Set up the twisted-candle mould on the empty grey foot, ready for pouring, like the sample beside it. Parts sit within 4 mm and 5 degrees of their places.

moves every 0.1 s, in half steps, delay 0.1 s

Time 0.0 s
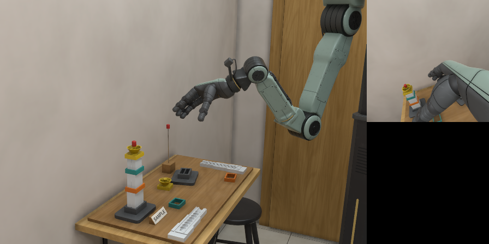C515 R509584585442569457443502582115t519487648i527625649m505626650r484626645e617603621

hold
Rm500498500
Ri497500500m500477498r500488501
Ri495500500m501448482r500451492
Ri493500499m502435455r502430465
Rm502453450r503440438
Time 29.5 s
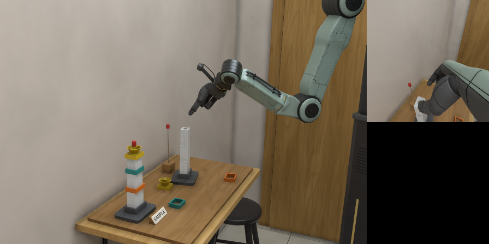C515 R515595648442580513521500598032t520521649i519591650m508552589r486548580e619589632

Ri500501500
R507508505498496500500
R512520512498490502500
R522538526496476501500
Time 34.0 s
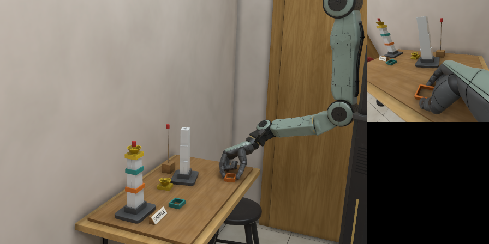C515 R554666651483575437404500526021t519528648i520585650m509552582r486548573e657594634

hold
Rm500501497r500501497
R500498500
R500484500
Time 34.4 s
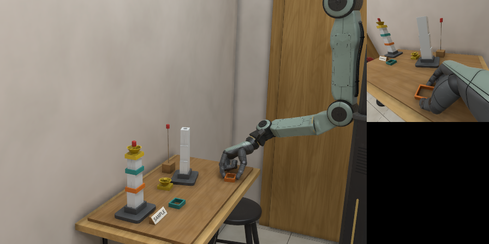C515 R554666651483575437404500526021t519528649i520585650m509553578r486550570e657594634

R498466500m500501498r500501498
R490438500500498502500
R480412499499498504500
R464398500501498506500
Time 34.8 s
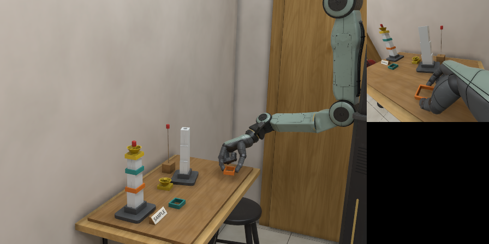C515 R553656651482575437403499526022t519528649i520585650m509554576r486551567e659593633

R449394500501496508500
R439392500501496508500
R437394499501498508500
R435394499500498510500
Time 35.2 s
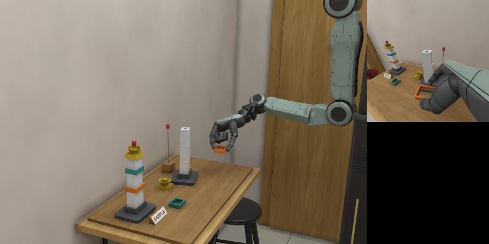C515 R541632651479575438403493524022t519528649i520585650m509554575r486551567e656594636

R435396499500498510500
R436396497500496510500
R433396499500496510500
R433398499501498508500
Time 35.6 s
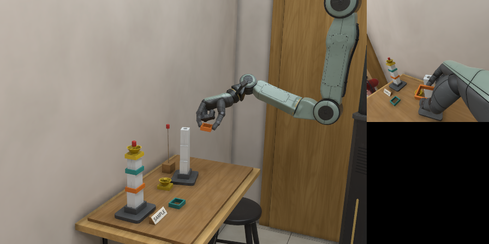C515 R527609650475574438403486521022t519528649i520585650m509554575r486551567e646594642

R437400499503498509500
R445412499503498509500
R456428499
R470450499499500504500
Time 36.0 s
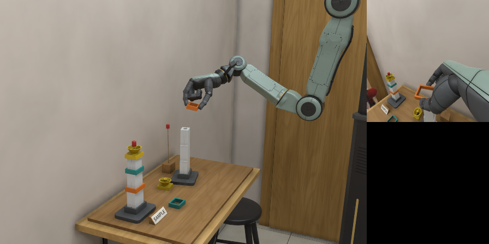C515 R513588650472574439404480520022t519528649i520585650m509554575r486551567e630592649

R482470501499500504500
R492486501
hold
hold
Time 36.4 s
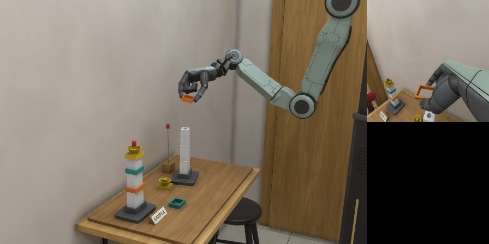C515 R510583650471573438404479520022t519528649i520585650m509554575r486551567e624591652

hold
R500508500e500508500
R500522500e500524500
R500538500e500538500
R500548500e502544498
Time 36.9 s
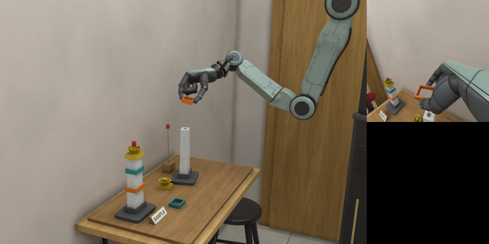C515 R510586650471573438404479520022t519528649i520585650m509554575r486551567e624596652

R500552500e504544499
R500548500e502542498
R502542500e500540500
R502540500e500540500
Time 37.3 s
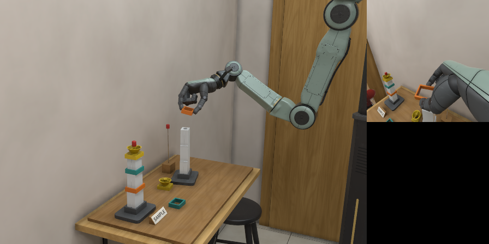C515 R510596650471573438404479520022t519528649i520585650m509554575r486551567e625603652

R500538500e500540500
R500538500e498540500
R500536500e498540502
R500530500e495540503
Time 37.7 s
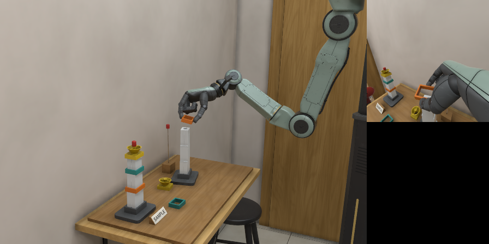C515 R510605650471573438404479520022t519528649i520585650m509554575r486551567e625612652

R500514500e495524503
R500502500
hold
hold
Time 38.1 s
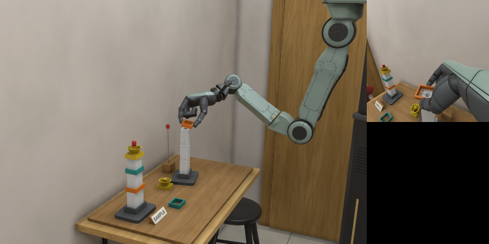C515 R510609650471573438404479520022t519528649i520585650m509554575r486551567e624617652

hold
hold
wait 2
R500506500
R500512502
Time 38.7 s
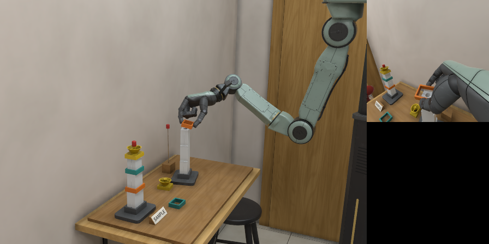C515 R510609650471573438404479520022t519528649i520585650m509554575r486551567e624617652

R500514502
R498512502
R494508501
R487504502
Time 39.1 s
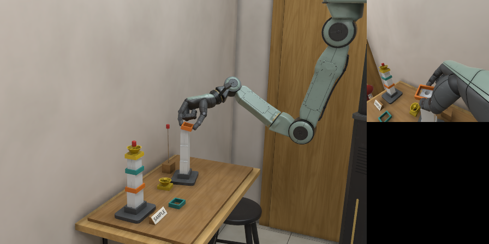C515 R509612650471573438404479520022t519528649i520585650m509554575r486551567e625617652

R483500503499500496500
R483500503497500491500
R485502504497500481500
R489504502495500473500
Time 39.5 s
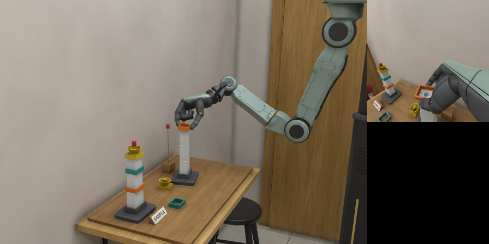C515 R506612651475574437403484520022t519528649i520585650m509554575r486551567e621616653

R496504501496500475500
R502508500499500484500
R506510501499500492500
R506508499
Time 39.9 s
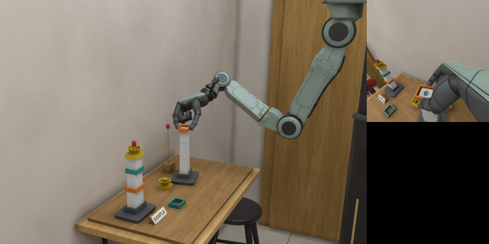C515 R506614651487575435402500520022t519528649i520585650m509554575r486551567e614613656

R504504499
hold
R500500500
hold
R500504500
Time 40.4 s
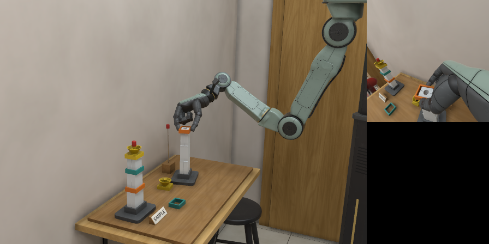C515 R507615651487575435402501520022t519528649i520585650m509554575r486551567e615614655

R500522500
R500544500500500502500
R501552506489500504500
R504550511477502504500
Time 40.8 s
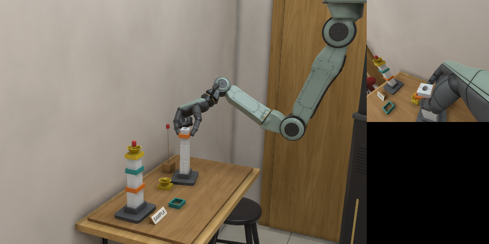C515 R507621651487574434402500520022t519528649i520585650m509554575r486551567e617614655

R503538509481502503500
R502524502
R501512496
R499506492502500500500
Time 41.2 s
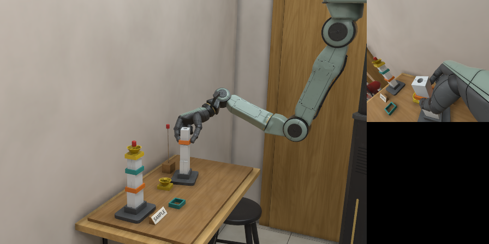C515 R507628652485566427402500520022t519528649i520585650m509554575r486551567e620616655

R497502491508500499500
R499502496514500498500t503518496r500501500
R500504498515500496500
R500508498515500496500
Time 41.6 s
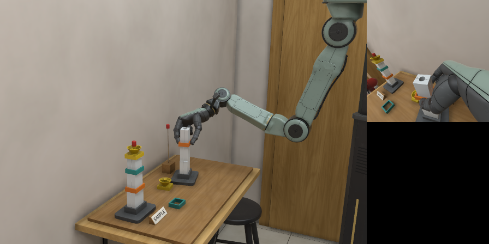C515 R507629651486572432402500520022t520528649i520585650m509554575r486552567e621616654

R498528498
R500552500
R500560500
R500556500
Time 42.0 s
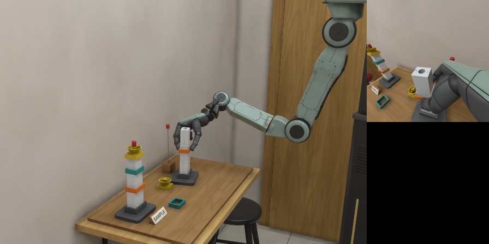C515 R507637651487575435402500520022t520528649i520585650m509554575r486552567e621616652

R502538500
R502522500
hold
Rt501518496
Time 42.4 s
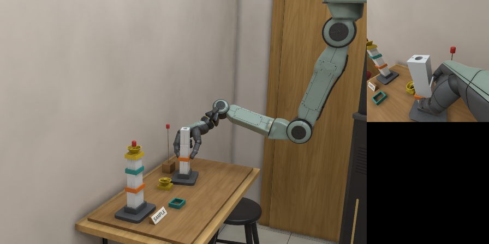C515 R507644651486575435402500520022t521528649i520585650m509554575r486552567e623617652

R500502500
hold
Rt500513497i502487497
Rt500504499i501495499
R500500502t500499500i500501500
hold
R502498502i500501500
R503490509t500499500i500501500
R503480517t500497500i500503500
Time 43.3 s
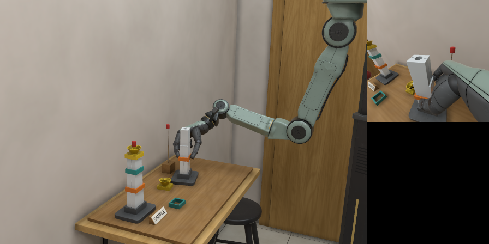C515 R507644651487575435402500520025t521526649i520587650m509554575r486552567e623617652

R504470525t500492500i500507500m500499504r500498503
R505466527t500494500i500505500m500498508r500497507
R504474523t499496500m500498509r500497508
R504482515m499499508r500498508
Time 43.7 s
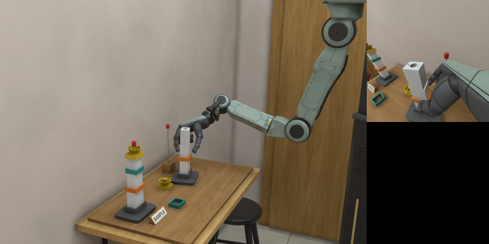C515 R508638656486575436402500521033t520520649i520592650m509553579r486550570e622616654

R501490506t499500500m499501506r500500506
hold
R500500500m500501503r500500502
hold
